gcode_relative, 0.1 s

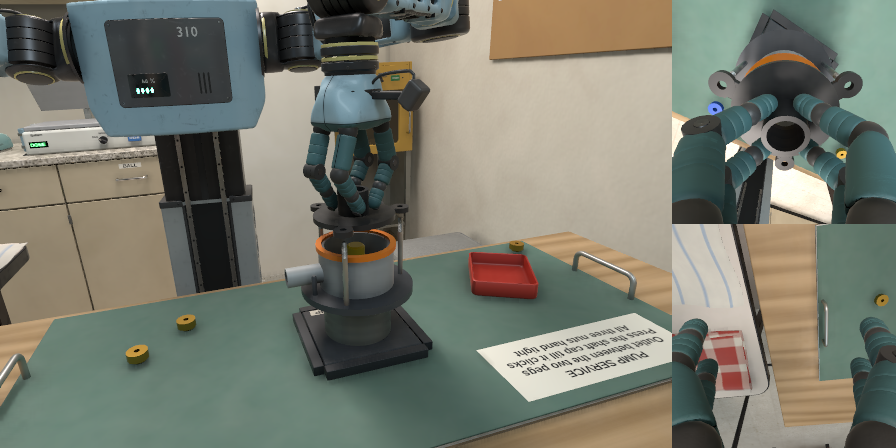R 471 -234 243, 0 0 -100, 0 100 0, 112, tips 19 -66 131, 19 66 131, -19 66 131, -19 -66 131. L 500 242 188, 0 0 -100, 60 -80 0, 11, tips 19 15 130, 19 -13 131, -19 -13 131, -19 15 131. Base. Camera 966 146 322, -93 15 -33, 17 98 -4

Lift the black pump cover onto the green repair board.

T2 G91 G1 X-0.3 Y-1.6 Z0.1 A0.0 B0.0 C0.0 S0.0
T2 M100 (ring) 0.0 -0.8 -1.0
